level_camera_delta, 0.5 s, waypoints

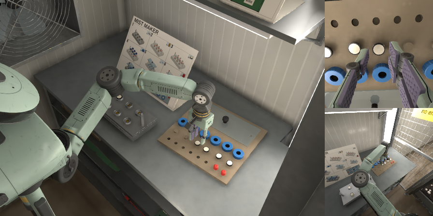R 144 1015 834, 0 100 0, -73 0 68, 34. Camera 1074, 0 71 70, 100 0 0

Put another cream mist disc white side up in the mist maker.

R499518500
